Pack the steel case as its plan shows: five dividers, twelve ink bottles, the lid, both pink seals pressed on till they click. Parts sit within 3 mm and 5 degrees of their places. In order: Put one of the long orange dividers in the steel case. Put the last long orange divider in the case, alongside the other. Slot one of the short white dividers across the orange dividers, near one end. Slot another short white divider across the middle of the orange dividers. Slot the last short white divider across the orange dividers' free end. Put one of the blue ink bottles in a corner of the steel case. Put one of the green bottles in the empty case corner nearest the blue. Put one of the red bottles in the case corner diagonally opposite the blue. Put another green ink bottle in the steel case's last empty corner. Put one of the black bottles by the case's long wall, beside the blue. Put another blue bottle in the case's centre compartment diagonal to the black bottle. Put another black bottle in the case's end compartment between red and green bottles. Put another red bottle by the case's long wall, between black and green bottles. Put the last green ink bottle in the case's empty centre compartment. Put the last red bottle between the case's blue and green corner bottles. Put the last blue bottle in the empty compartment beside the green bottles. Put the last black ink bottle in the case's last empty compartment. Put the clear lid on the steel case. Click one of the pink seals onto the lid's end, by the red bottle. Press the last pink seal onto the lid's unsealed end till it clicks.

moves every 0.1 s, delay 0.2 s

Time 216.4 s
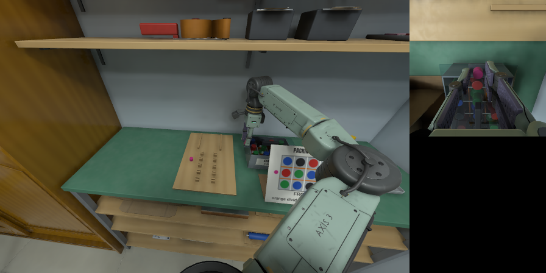C536 R551603382500600500512500599026e574558296

hold
R499492500
R496486500500501500504
R484485499500502500500
R471489497500504500500
R456494496500506500500
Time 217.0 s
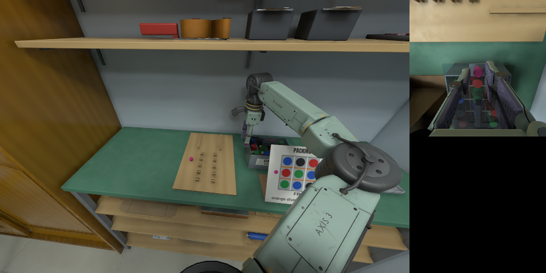C536 R549599382500600500513500599028e573557296

R449498495500508500500
R444500494500509500500
R443502494500509500500
R445504495500508500500
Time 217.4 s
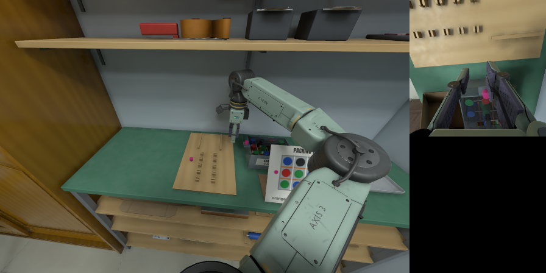C536 R531597380500600500523500597030e570554299

R445506495500508501500
R445508494500508501500
R446511494500508501500
R449517495500507500500
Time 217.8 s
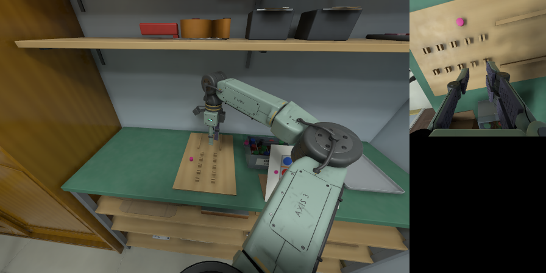C536 R504599377500600500536500593030e561551308

R457523496500506500500
R470525497500505501500
R486523499500503501500
R495514499
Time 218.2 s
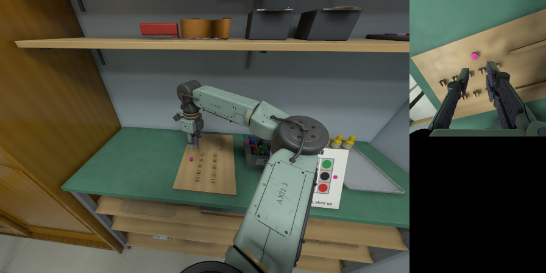C536 R486608375501600500544500590030e553553315

hold
hold
hold
hold
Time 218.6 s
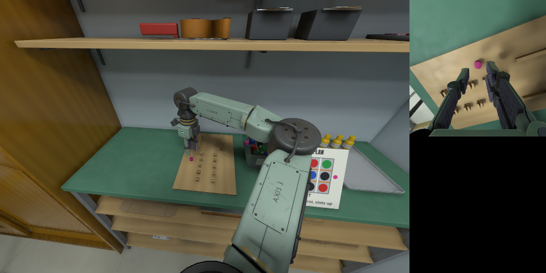C536 R484611375500600500545500589030e552555316

hold
R500509501
R501518500
R500523500
R500521500
